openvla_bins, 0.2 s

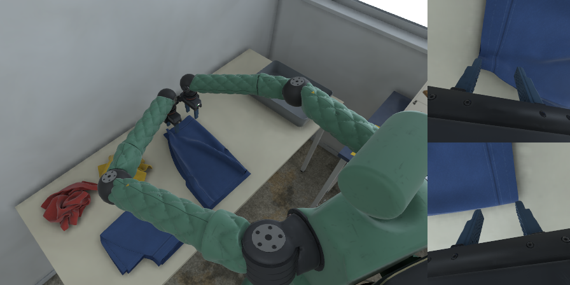R -114 -155 1529, 0 59 81, -71 -57 42, 55. L -209 -78 1475, 1 59 81, 71 57 -42, 56. Base. Camera 1219, -1 -59 -81

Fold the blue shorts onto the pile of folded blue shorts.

128 134 137 128 128 128 127 129 134 137 128 128 128 130 128 128 128
